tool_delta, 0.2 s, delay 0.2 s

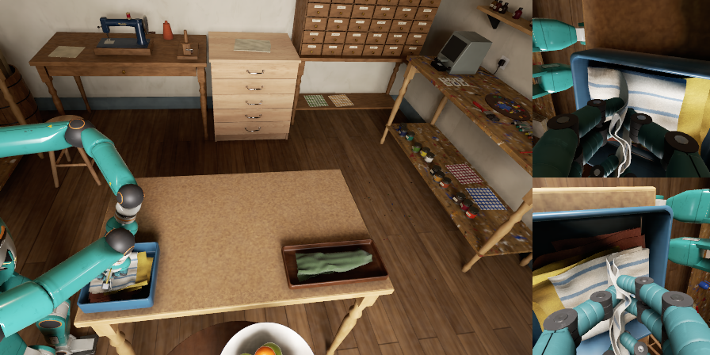R -420 908 488, -40 91 11, -92 -39 -12, 0, tips 0 -6 146, 12 4 147, -12 5 147. L -429 910 573, -35 91 -22, 92 38 12, 0, tips 0 6 146, 12 -5 147, -12 -4 147. Base. Camera 1000, 5 69 72, 100 -7 0

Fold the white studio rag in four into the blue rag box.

R500474513493500501500t500523487i500482491m500482491 L504526514508500498500t500476486i500518490m500520490
